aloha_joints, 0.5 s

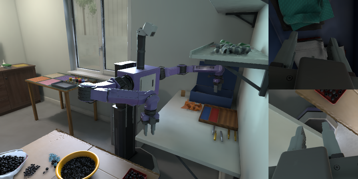R joints 146 80 34 131 -53 -101 111, 380 -306 111, 0 0 -100, -54 -84 0, 33. L joints 104 81 80 59 -60 -106 -2, 456 703 135, 8 10 -99, -23 -97 -12, 57. Torso joints 692. Base. Camera 842 -967 651, -62 71 -33, 75 67 2
[1.811, 1.419, 1.389, 1.034, -1.050, -1.842, -0.042, 0.60, 2.555, 1.390, 0.588, 2.288, -0.918, -1.762, 1.930, 0.35, 0.692, 0.000, 0.000, 0.000]

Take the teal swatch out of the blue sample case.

[1.782, 1.422, 1.372, 1.027, -1.086, -1.735, -0.470, 0.57, 2.555, 1.390, 0.588, 2.288, -0.917, -1.762, 1.930, 0.35, 0.692, 0.000, 0.000, 0.000]
